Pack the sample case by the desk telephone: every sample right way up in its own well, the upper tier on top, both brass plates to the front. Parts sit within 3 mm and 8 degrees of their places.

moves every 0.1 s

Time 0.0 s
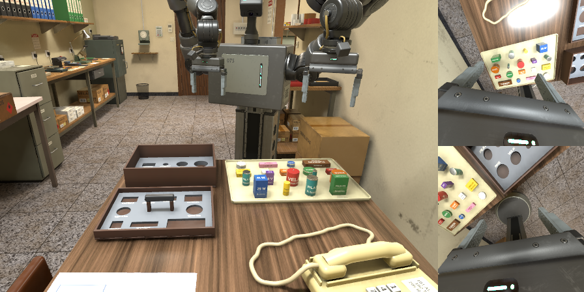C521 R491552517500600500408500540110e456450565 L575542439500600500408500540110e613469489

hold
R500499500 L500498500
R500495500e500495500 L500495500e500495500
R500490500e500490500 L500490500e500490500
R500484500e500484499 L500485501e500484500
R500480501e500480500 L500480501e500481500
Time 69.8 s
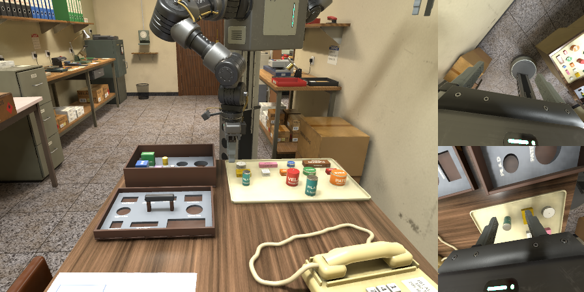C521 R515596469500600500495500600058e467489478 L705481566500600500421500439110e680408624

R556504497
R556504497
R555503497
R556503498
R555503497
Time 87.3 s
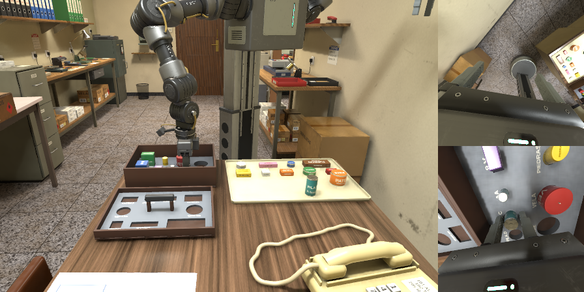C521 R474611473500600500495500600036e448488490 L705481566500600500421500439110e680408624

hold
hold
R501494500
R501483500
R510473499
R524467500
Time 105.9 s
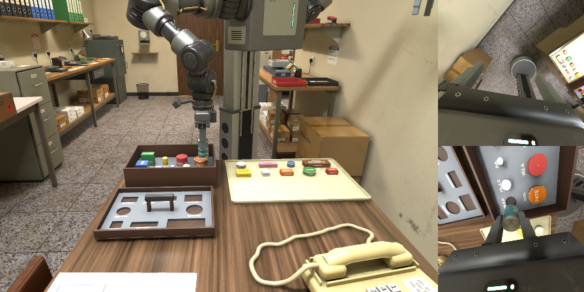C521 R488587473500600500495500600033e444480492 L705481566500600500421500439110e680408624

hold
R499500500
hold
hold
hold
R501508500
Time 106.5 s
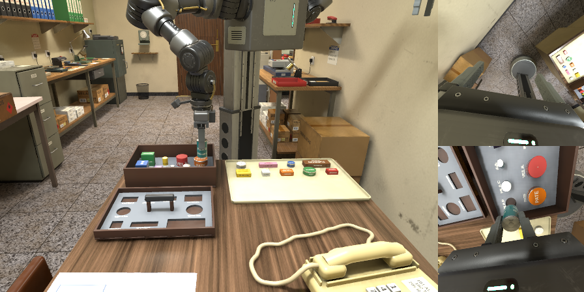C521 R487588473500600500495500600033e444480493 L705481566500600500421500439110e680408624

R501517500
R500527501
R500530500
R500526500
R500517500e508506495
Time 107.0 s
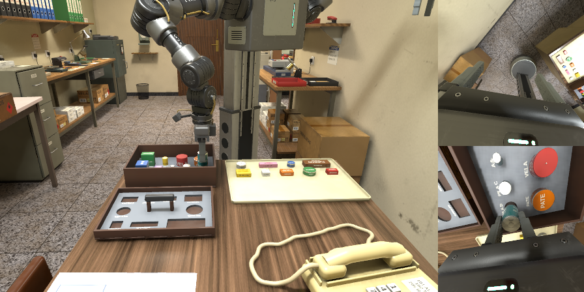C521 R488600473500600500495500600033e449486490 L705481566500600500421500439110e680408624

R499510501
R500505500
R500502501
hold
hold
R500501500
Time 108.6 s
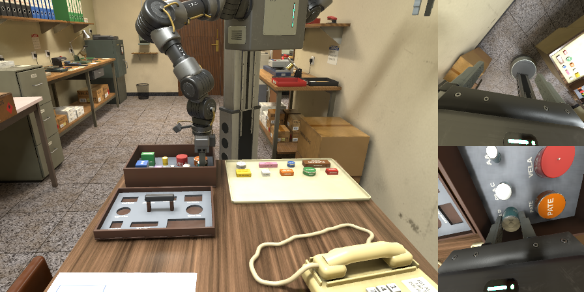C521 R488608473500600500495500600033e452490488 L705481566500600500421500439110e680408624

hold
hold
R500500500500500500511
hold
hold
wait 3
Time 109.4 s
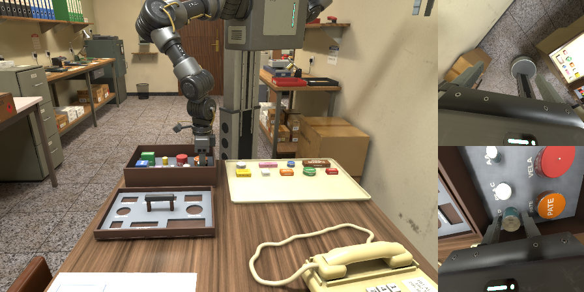C521 R488608473500600500495500600044e452490488 L705481566500600500421500439110e680408624

R500494500
R500485500
R499471498
R497459495
R493457485500500500492
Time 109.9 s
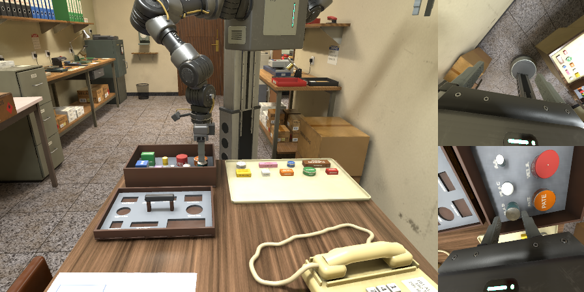C521 R487595472500600500495500600044e448484490 L705481566500600500421500439110e680408624

R487464473
R481478461
R478493454
R476504450500500500500
R476509450
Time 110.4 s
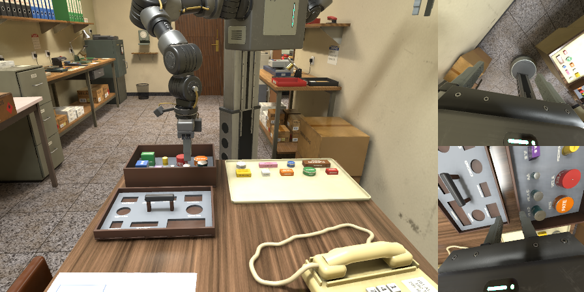C521 R478589453500600500495500600036e447481490 L705481566500600500421500439110e680408624

R476512451
R477513453e531514480
R477513454
R479512455
R481512461e550527481
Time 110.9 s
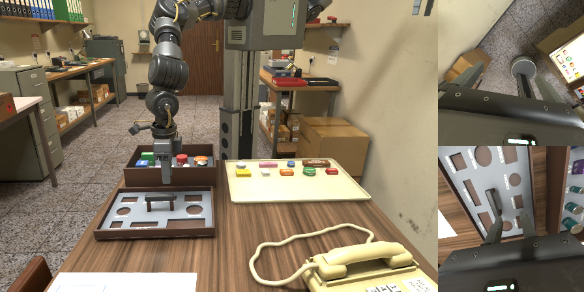C521 R466595429501600501495499600036e464490480 L705481566500600500421500439110e680408624

R486509471
R491504480
R495503490
R497501494
hold
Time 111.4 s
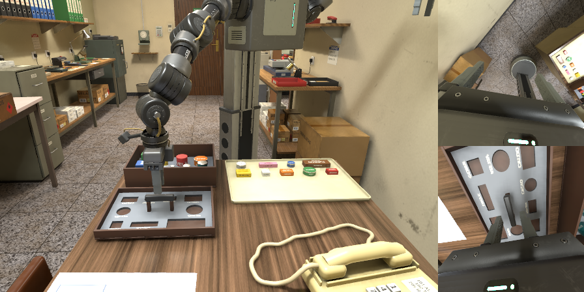C521 R461597420500600500495500600036e481501476 L705481566500600500421500439110e680408624

hold
R500501500
hold
R500501500
R500508500
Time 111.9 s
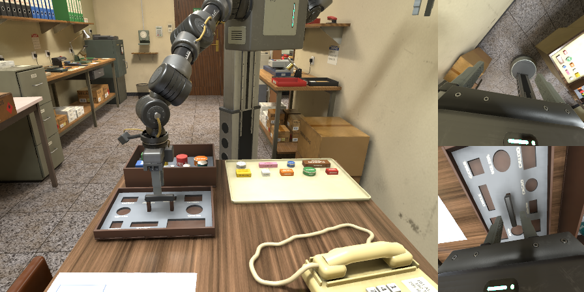C521 R461598420500600500495500600036e481501476 L705481566500600500421500439110e680408624

R500517500
R500522501
R500521500
R500515500
R500509500
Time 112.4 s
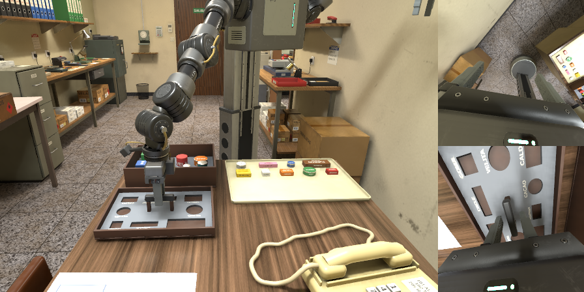C521 R461607420500600500495500600036e486513480 L705481566500600500421500439110e680408624

hold
hold
R500500500
R500500500500500500464
hold
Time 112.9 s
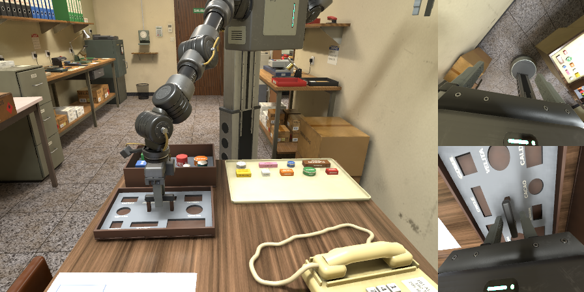C521 R461608420500600500495500600036e485514481 L705481566500600500421500439110e680408624

hold
hold
hold
hold
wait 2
R499490500e492479492
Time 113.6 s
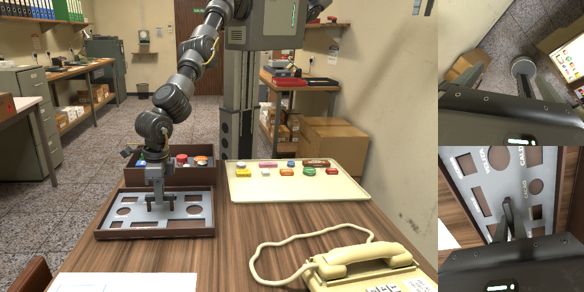C521 R461608420500600500495500600014e485514481 L705481566500600500421500439110e680408624

R499480500
R500466499
R501457502
R501453507
R501457515
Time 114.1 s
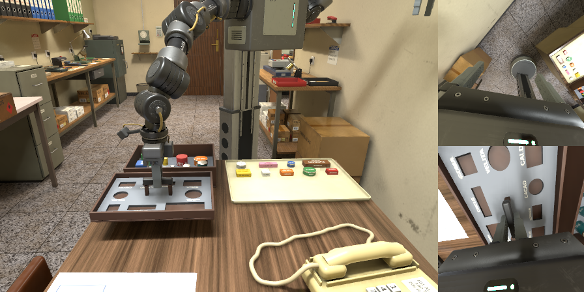C521 R461592420499600500494500600014e474490476 L705481565500600500421500439110e680408624

R502468527
R503480537
R504490542
R504495541
R503498533
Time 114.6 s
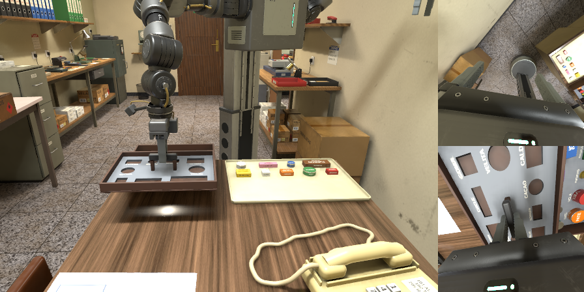C521 R462583437499600500494500600014e451477486 L705481566500600500421500439110e680408624

R503500524
R502500514
R501500508
R501499504
hold
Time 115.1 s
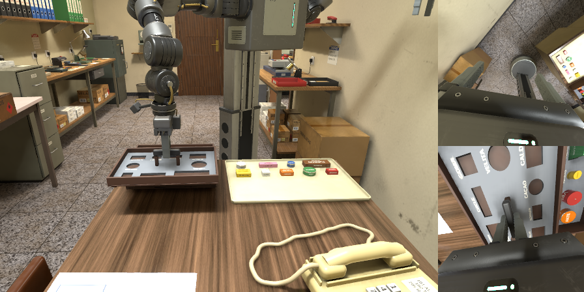C521 R463584445500600500494500600014e446476490 L705481566500600500421500439110e680408624

hold
hold
hold
R500498507
R499498514
R498498523
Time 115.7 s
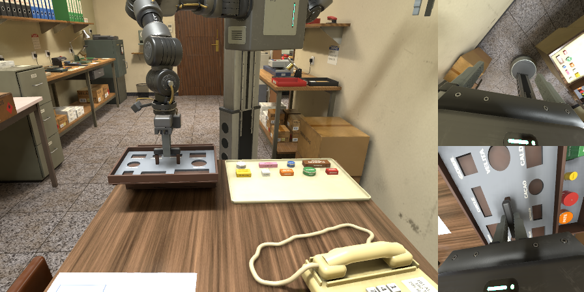C521 R463584448500600500495500600014e444476492 L705481565500600500421500439110e680408624

R498498528
R498498531
R499498531
R499498531
R499498531
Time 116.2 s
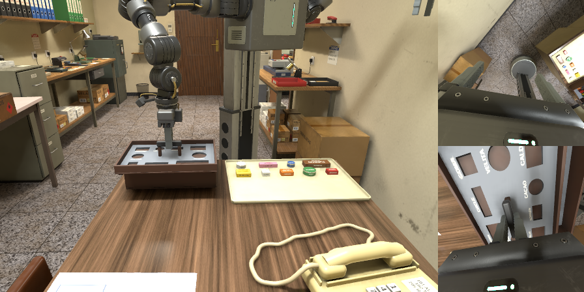C521 R462584462500600500494500600014e435475501 L705481566500600500421500439110e680408624

R499498531
R499499531
R498499531
R498500530
R499502524
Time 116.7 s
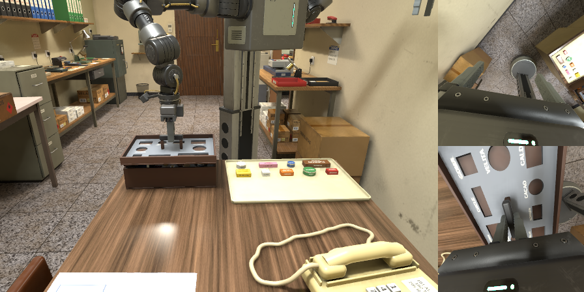C521 R461584477500600500494500600014e429474510 L705481566500600500421500439110e680408624

R499505518
R499505510
R500504504
hold
R500500500500500501500
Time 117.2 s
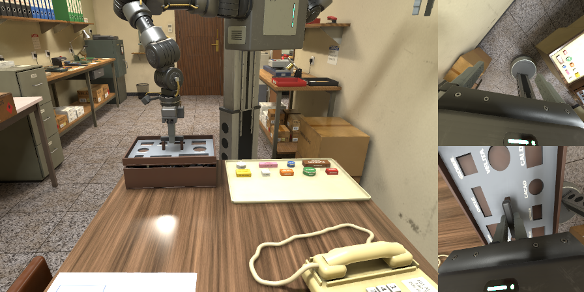C521 R461587482500600500494500600014e428474511 L705481566500600500421500439110e680408624

hold
hold
hold
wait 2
R501500501
R501503501
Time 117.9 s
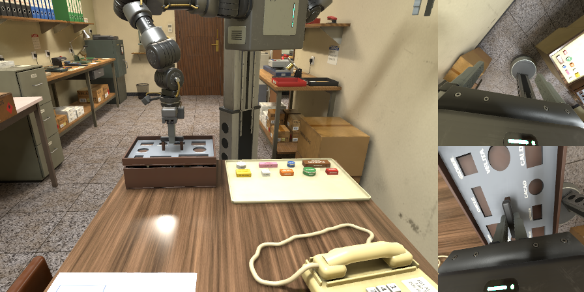C521 R461587482499600500494500600014e428474510 L705481566500600500421500439110e680408624

R500504501
R500504500
R500503500
hold
hold
R500501501500500500520
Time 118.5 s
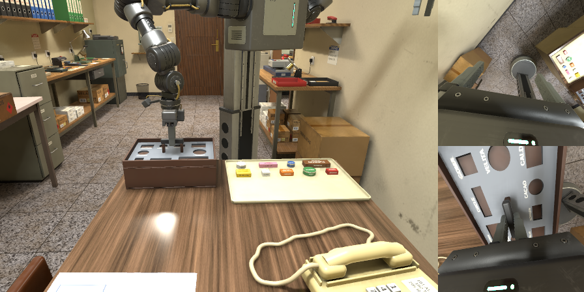C521 R461589482499600500494500600014e429474509 L705481566500600500421500439110e680408624

hold
hold
hold
hold
hold
R500497500
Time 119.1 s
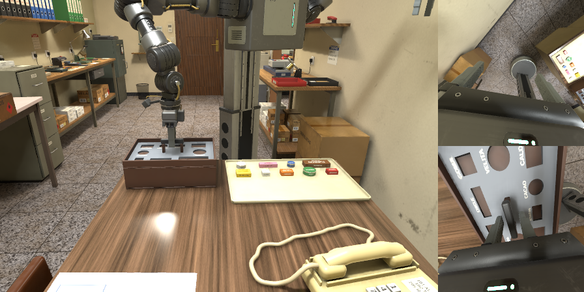C521 R461590482499600500494500600034e429474509 L705481566500600500421500439110e680408624

R500489500
R503480500
R516473500
R530472501500500500510
R543483500
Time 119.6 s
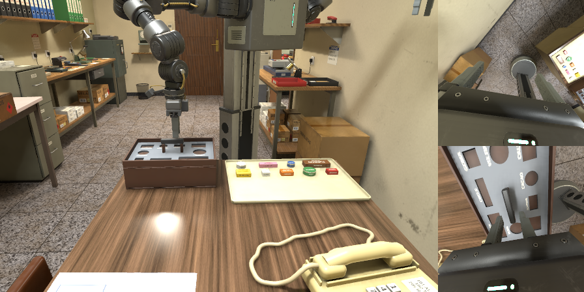C521 R467580483500600500495500600034e428473511 L705481566500600500421500439110e680408624

R552497499
R554510499
R553516500
R551521501
R550523501
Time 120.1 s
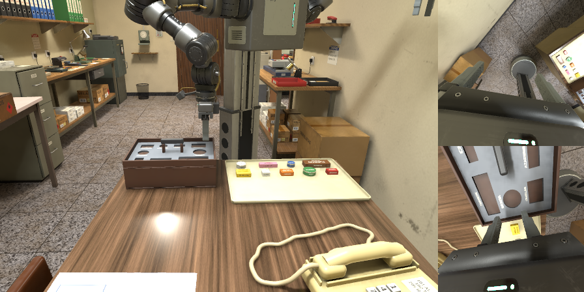C521 R493584482499600500495500600044e445478491 L705481566500600500421500439110e680408624

R550524502
R549524501
R550524500
R549525500
R549525500e552521483
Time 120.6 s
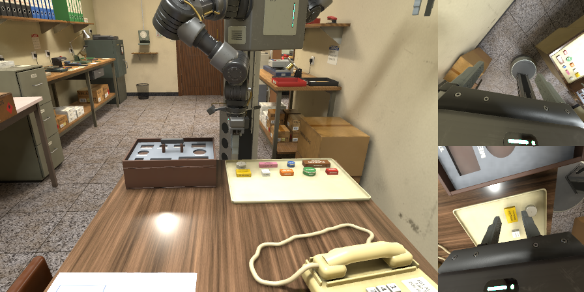C521 R518597482499600500495500600044e471488477 L705481566500600500421500439110e680408624

R549524501e552521487
R547523501500499499500e550519491
R545522501
R534517500
R523511500
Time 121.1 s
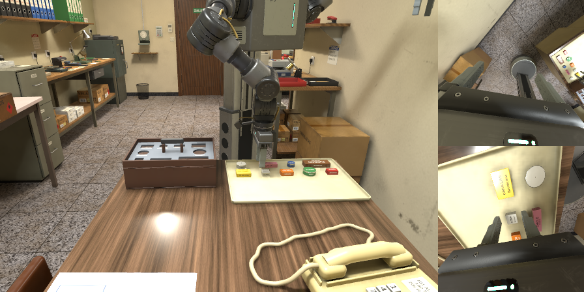C521 R540608482500600500494500600044e495498472 L705481566500600500421500439110e680408624

R512506500
R507504500
hold
hold
hold
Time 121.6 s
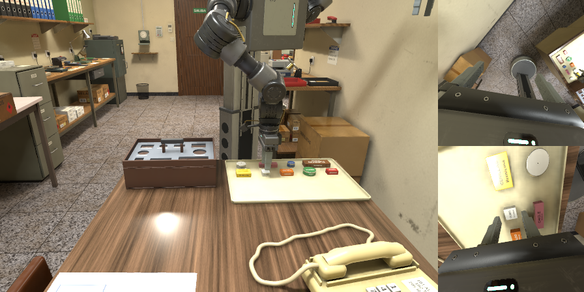C521 R545610482500600500494500600044e499500473 L705481566500600500421500439110e680408624

R500506500
R500512500
R500514501
R500511500
R500508500
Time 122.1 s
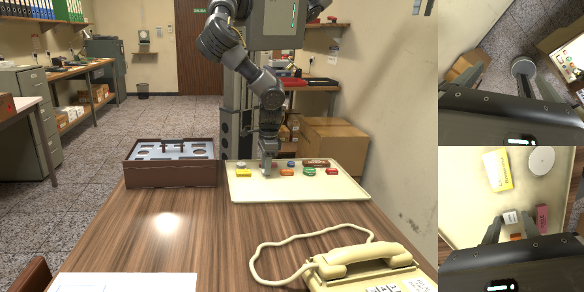C521 R545615482500600500494500600044e500503473 L705481566500600500421500439110e680408624

R500505500
hold
hold
R500499500500501500475
hold
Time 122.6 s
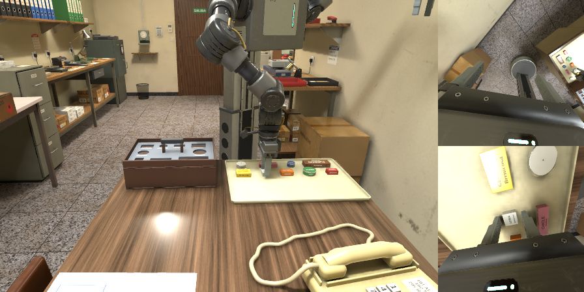C521 R545616482500600500495500600044e501504474 L705481566500600500421500439110e680408624

hold
R500500500
hold
hold
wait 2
R499490500
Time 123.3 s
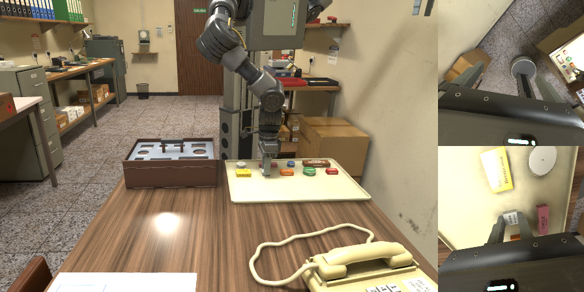C521 R545616482500600500495500600027e501504474 L705481566500600500421500439110e680408624

R497478500
R489465498
R476459497
R464461495
R456467494
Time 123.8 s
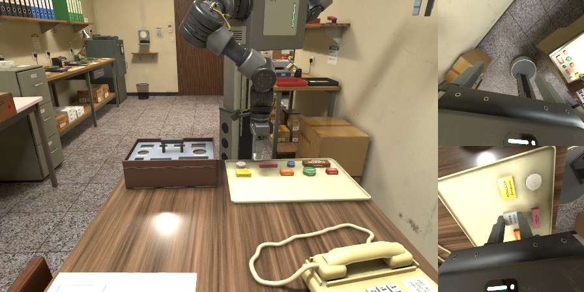C521 R534598481500600500495500600027e488493472 L705481566500600500421500439110e680408624

R451471493
R451472492
R450473492
R450474493
R449477493
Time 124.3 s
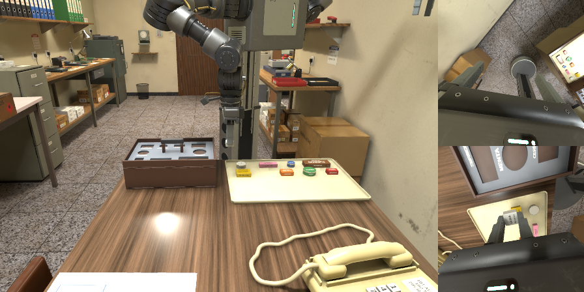C521 R509584477500600500495500600027e461481481 L705481566500600500421500439110e680408624

R448481493
R446486493
R445490492
R444494491
R444497491
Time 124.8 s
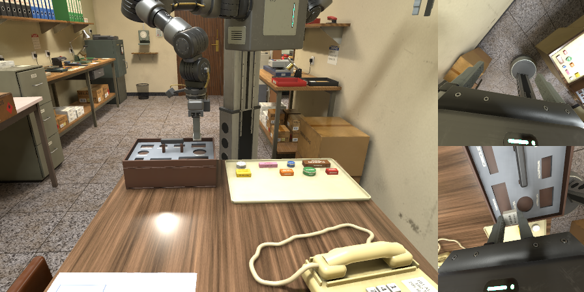C521 R481578473500600500495500600027e439475497 L705481566500600500421500439110e680408624

R444499492
R443500492
R443500492e481498526 Le500500501
R444500492
R446500492
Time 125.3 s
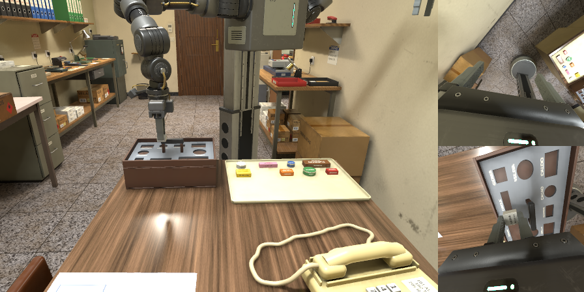C521 R452578469500600500495500600027e428473511 L705481566500600500421500439110e680408624

R447500493
R459499493
R472499495
R485500497
R491500499
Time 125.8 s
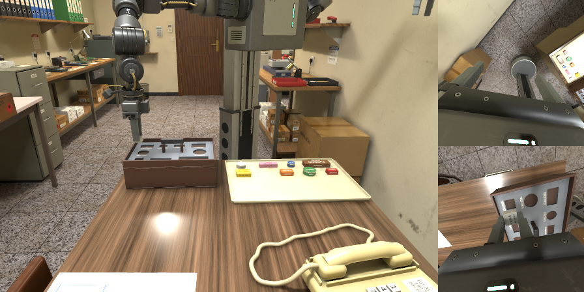C521 R436578467500600500495500600027e426472514 L705481566500600500421500439110e680408624

hold
hold
hold
R500508500
R500517500
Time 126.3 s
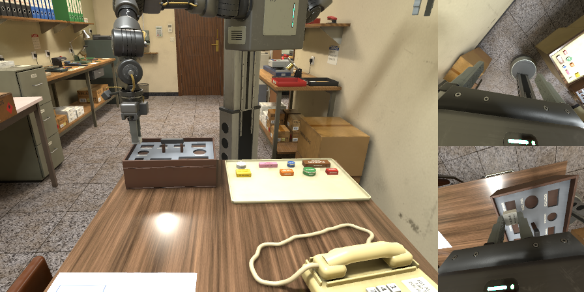C521 R435581467500600500495500600027e426472514 L705481566500600500421500439110e680408624

R500526500
R500530499
R500525499
R500518500
R500510501499500500500
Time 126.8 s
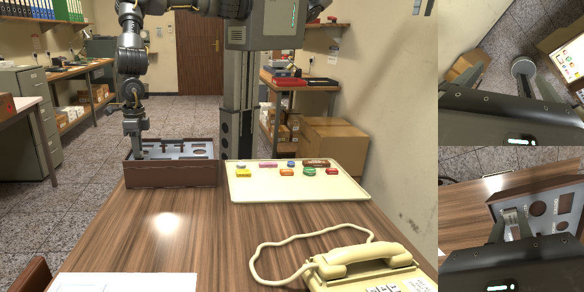C521 R435593466500600501495499600027e431475506 L705481566500600500421500439110e680408624

R500505501
hold
hold
R500500500
hold
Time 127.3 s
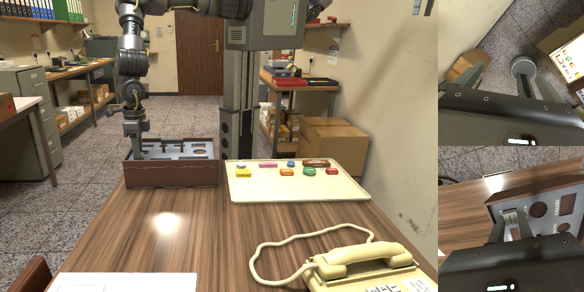C521 R435593466500600500495500600027e431475506 L705481566500600500421500439110e680408624

hold
R500501500
R500503500
R500505500
R500506500
R500505500
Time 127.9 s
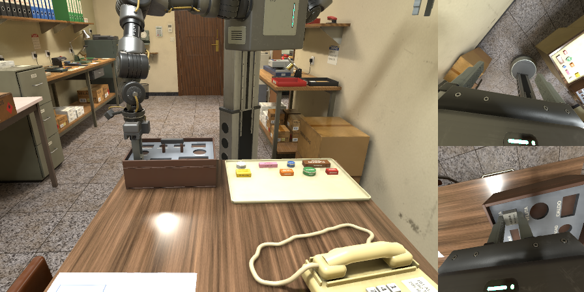C521 R435595466500600500495500600027e433476504 L705481566500600500421500439110e680408624

R500503500
hold
hold
R500500501500500500511
hold
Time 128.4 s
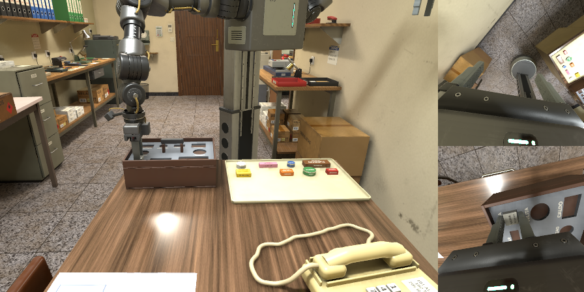C521 R435596467500600500495500600037e433476504 L705481566500600500421500439110e680408624

hold
R500499500
hold
R501491500
R502480500
R510468503e486487518
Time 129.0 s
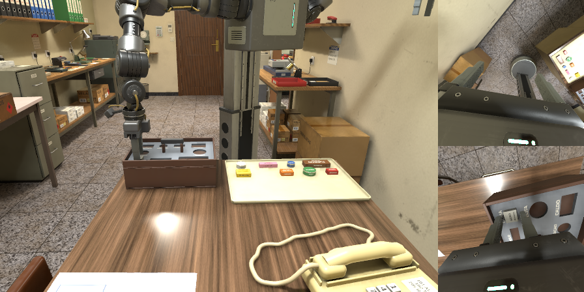C521 R435593466500600500495500600038e431475506 L705481566500600500421500439110e680408624

R521461508500500500514e485485520 Le501498501
R535466513e488489517
R546476517
R553488518
R554496519
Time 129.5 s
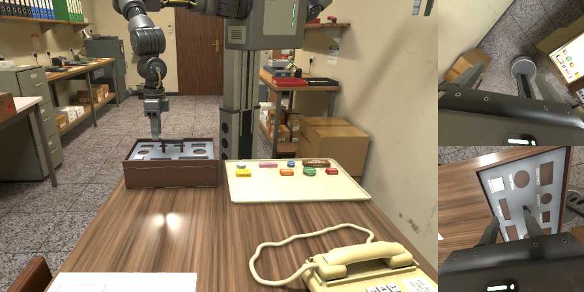C521 R453578473500600499495501600052e427470513 L705481566500600500421500439110e680408624

R555500519
R555500520
R555501520
R554502520
R553506519
